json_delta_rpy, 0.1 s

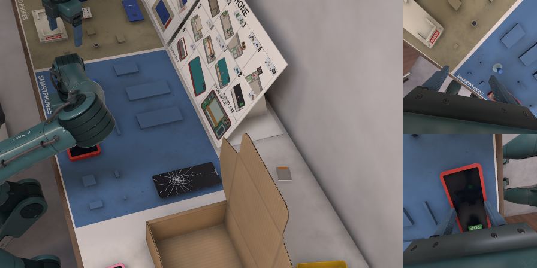R 333 4 27, 1 -1 -100, -100 -2 -1, 64. L 366 266 128, 0 -1 -100, 49 -87 0, 92. Base. Camera 210 -1015 1151, 28 60 -75, 94 -35 8

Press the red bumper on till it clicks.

{"right": {"position": {"x": 0.0, "y": 0.1, "z": -3.0}}}
